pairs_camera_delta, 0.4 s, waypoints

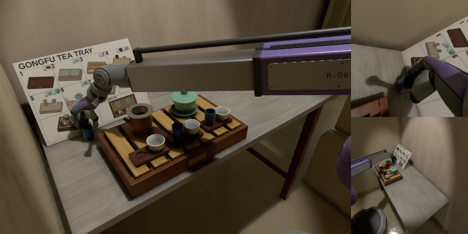R -314 39 871, 3 82 57, -98 -8 17, 32, tips 15 23 122, 24 70 123, 6 70 123, -8 31 78, -18 32 70. Base. Camera 575, -3 -82 -58

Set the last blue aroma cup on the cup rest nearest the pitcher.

position x=+0 y=+0 z=+0 grip=-17 thumb thumb_x=+1 thumb_y=+8 thumb_z=-2 index index_x=-1 index_y=-6 index_z=-1 middle middle_x=+0 middle_y=-5 middle_z=-1 ring ring_x=+0 ring_y=-1 ring_z=-4 little little_x=+1 little_y=+0 little_z=-3 | base forward=+0 left=+0 turn_left=+0.0
